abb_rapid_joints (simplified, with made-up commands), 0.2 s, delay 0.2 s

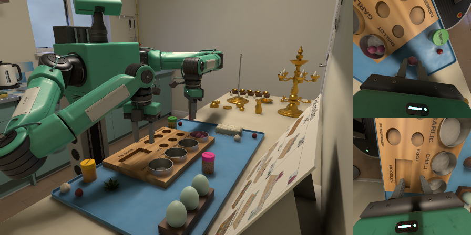R joints 58 47 -50 127 -99 114 -34, 452 -216 91, 0 1 -100, 96 26 1, 42. L joints 90 35 -89 119 -89 92 -51, 470 98 89, -1 1 -100, -70 71 1, 25. Torso joints 551. Camera 908 -773 401, -49 82 -32, 86 51 -1
T_ROB_R: MoveAbsJ [57.8,46.6,-50.0,127.5,-99.3,114.2,-34.3], v10, fine, tool0;
T_ROB_R: g_MoveTo 42.0;
T_ROB_L: MoveAbsJ [89.9,34.9,-88.6,119.0,-89.2,91.8,-51.0], v10, fine, tool0;
T_ROB_L: g_MoveTo 25.4;
Set_torso [551.2];

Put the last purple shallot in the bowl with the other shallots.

T_ROB_R: MoveAbsJ [50.6,64.9,-42.9,132.8,-94.7,108.0,-36.8], v400, fine, tool0;
T_ROB_L: MoveAbsJ [89.4,22.0,-88.5,104.3,-90.4,91.6,-41.3], v300, fine, tool0;
T_ROB_L: g_MoveTo 20.5;
